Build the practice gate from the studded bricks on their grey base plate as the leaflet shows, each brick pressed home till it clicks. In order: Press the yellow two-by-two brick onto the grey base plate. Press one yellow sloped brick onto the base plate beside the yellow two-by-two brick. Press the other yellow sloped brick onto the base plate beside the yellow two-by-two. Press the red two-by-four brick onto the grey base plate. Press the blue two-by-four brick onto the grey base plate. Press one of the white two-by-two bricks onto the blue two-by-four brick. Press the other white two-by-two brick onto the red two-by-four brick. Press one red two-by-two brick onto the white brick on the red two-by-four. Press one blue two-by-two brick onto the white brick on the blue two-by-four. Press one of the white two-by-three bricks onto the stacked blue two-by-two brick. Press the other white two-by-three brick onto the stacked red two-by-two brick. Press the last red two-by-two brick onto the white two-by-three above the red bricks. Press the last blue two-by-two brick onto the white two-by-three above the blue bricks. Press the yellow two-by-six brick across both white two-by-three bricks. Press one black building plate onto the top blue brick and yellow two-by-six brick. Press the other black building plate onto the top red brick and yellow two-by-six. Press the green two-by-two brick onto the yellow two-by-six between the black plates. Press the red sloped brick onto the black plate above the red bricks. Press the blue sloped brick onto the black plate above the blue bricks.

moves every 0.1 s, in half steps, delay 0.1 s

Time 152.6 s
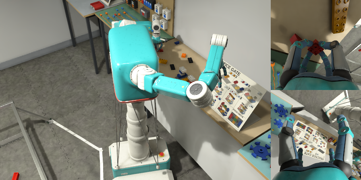C542 R587742535499600500470500595126t500427623i572500623m500572623r428500623e558714474 L524828732500600500521500402025t500518622i519500622m500480622r480500622e451773729

hold
L501498502e501486507
Le503454524
Le505430533
L497496500e511420533
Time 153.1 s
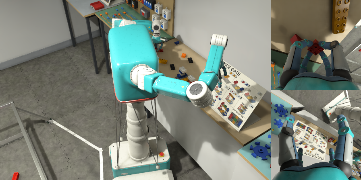C542 R587742535499600500470500595126t500427623i572500623m500572623r428500623e558714474 L524828732500600500520500402025t500518622i519500622m500480622r480500622e452769731

Le518420529
Le521426524
Le526426520
Le533428516
Le537432512
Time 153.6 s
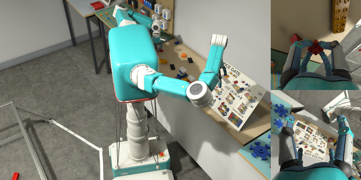C542 R587742535499600500470500595126t500427623i572500623m500572623r428500623e558714474 L524828732500600500521500402025t500518622i519500622m500480622r480500622e457748739

L500498500e532438509
Le534448505
Le534456502
Le527466500
hold
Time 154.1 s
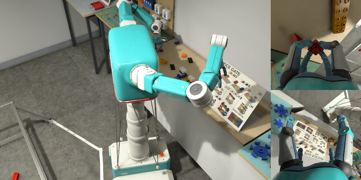C542 R587742535499600500470500595126t500427623i572500623m500572623r428500623e558714474 L524828732500600500521500402025t500518622i519500622m500480622r480500622e466732741

hold
hold
hold
L504484489500492500500
L507472475500484500500
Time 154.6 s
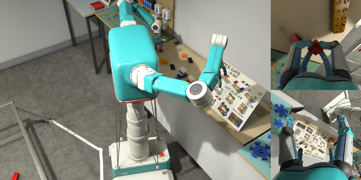C542 R587742535499600500470500595126t500427623i572500623m500572623r428500623e558714474 L524828732500600500521500402025t500518622i519500622m500480622r480500622e468730741

L514470453500476500500
L523474432500468500500
L528478414500460500500
L532482403500456500500
L533484399498454501500
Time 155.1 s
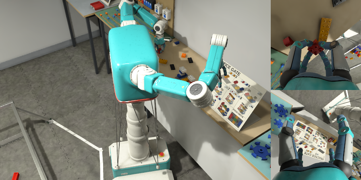C542 R587742535499600500470500595126t500427623i572500623m500572623r428500623e558714474 L530821715500600500549500413025t500518622i519500622m500480622r481500622e470734741

L533484399498452501500
L536484399500452500500
L540484401500454500500
L543484401500454500500
L546484404500454500500
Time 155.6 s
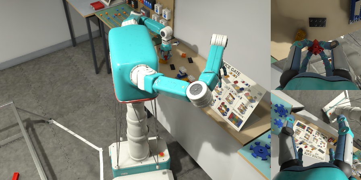C542 R587742535499600500470500595126t500427623i572500623m500572623r428500623e558714474 L541818687501600500581500442025t500518622i519500622m500480622r481500622e485761738

L550484405498452501500e606556444
L554484410498452501500e611520448
L558484412500454500500e614492448
L561484412500454500500e613478446
L564484415500454500500e602478440
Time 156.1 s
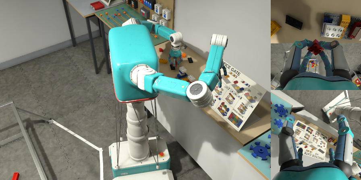C542 R587742535499600500470500595126t500427623i572500623m500572623r428500623e558714474 L556814662500600500598500482025t500518622i519500622m500480622r480500622e515772724

L565484419500454500500e592478432
L566484418500452500500e580486427
L565486419499454498500e571486424
L561492425499458498500e560482429
L554500437500464500500e544490435
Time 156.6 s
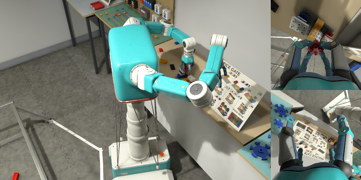C542 R587742535499600500470500595126t500427623i572500623m500572623r428500623e558714474 L574811640500600500597500525025t500518622i519500622m500480622r480500622e539767705

L535514458500472500500e523504453
L517522477499482498500
L505514490499492498500
L499504498
hold
